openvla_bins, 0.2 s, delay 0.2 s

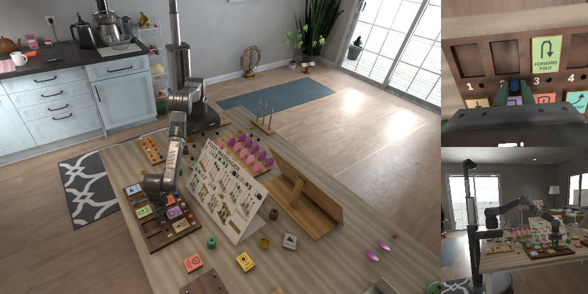R -280 316 1156, -3 76 65, -53 -57 63, 25. Base. Camera 1042, 3 -76 -65

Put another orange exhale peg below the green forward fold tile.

128 119 121 128 128 128 75 128 128 128
